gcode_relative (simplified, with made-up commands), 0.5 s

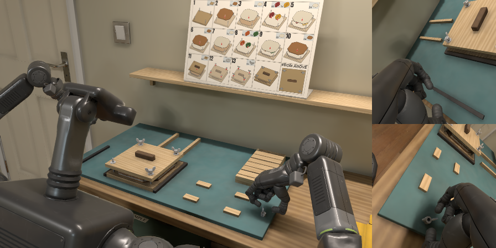R 492 -336 30, 0 0 -100, 9 100 0, 16, tips 17 25 106, 17 68 108, 6 43 74, -10 40 66, -21 39 59. L 495 308 131, 0 0 -100, -82 57 0, 16, tips 17 -25 107, 17 -68 108, 6 -44 74, -10 -40 66, -21 -39 59. Base. Camera -238 -512 578, 80 46 -39, 49 -87 -1

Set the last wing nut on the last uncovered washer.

T1 G91 G1 X-0.4 Y4.5 Z0.1 A0.1 B0.2 C17.8 S16.0
